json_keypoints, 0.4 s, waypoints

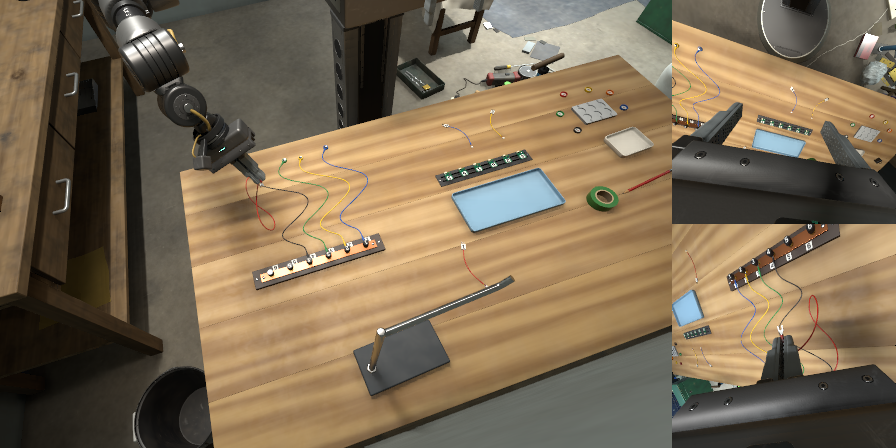R 422 -510 146, 29 39 -87, -8 -90 -43, 3. L 317 -4 322, 0 0 -100, 0 100 0, 110. Base. Camera 946 -508 771, -48 15 -87, 38 93 -5
{"right": {"points": [386.6, -556.3, 250.9, 422.9, -499.2, 151.2, 421.1, -520.0, 141.3]}, "left": {"points": [316.5, -3.8, 441.7, 316.6, 61.2, 321.7, 316.7, -68.8, 321.7]}, "base": [0.0, 0.0, 0.000]}

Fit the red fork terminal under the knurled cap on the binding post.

{"right": {"points": [455.0, -551.4, 184.6, 482.6, -500.1, 79.2, 481.1, -518.6, 71.7]}, "left": {"points": [316.8, -3.6, 441.6, 316.7, 61.3, 321.6, 316.9, -68.7, 321.6]}, "base": [-0.1, 0.0, 0.000]}
